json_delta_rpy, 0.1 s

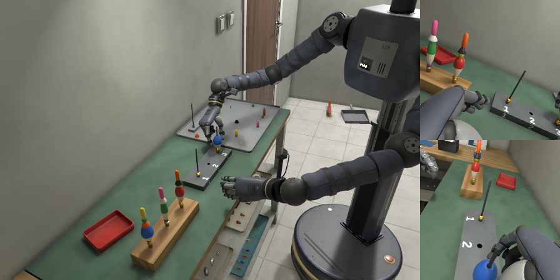R 606 -273 87, -8 37 -93, 96 27 2, 27, tips 15 18 124, 15 75 125, 6 44 64, -10 42 57, -22 41 51. L 665 14 111, -30 -79 -54, -92 38 -4, 96, tips 15 12 123, 21 -106 124, 4 -106 125, -12 -107 122, -28 -104 102. Base. Camera 1077 660 755, -36 -76 -54, -89 46 -5

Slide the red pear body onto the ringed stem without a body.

{"right": {"grip": 0.30, "middle": {"middle_x": 0.0, "middle_y": 0.5, "middle_z": 1.2}, "ring": {"ring_x": 0.1, "ring_y": -1.7, "ring_z": 3.9}, "little": {"little_x": -1.1, "little_y": 0.7, "little_z": -0.7}}}
